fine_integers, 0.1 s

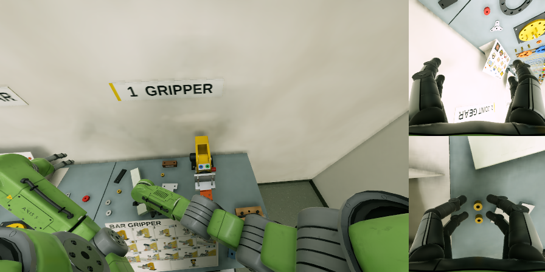R 341 235 795, 0 -1 -100, 99 17 0, 35, tips 18 -25 146, 18 26 147, -18 26 147, -18 -25 146. L 402 579 1155, 42 49 -77, -76 65 -1, 126, tips 18 74 147, 18 -74 147, -18 -74 147, -18 74 147. Base. Camera 110 -4 1646, 65 -6 -75, -9 -100 0
34147,23524,79452,20274,23972,-91,3494,1838,-2541,14625,1842,2553,14665,-1842,2579,14668,-1842,-2545,14639,40224,57857,115482,-10423,22501,3732,12610,1842,7395,14661,1842,-7403,14657,-1842,-7406,14655,-1842,7403,14656,0,0,0

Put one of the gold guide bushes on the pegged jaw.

34433,23519,77562,20184,24106,11,3152,1837,-2341,14625,1842,2253,14665,-1842,2279,14668,-1842,-2345,14639,40241,57874,115467,-10422,22502,3732,12610,1842,7401,14657,1842,-7409,14653,-1842,-7409,14653,-1842,7409,14653,-18,-8,0
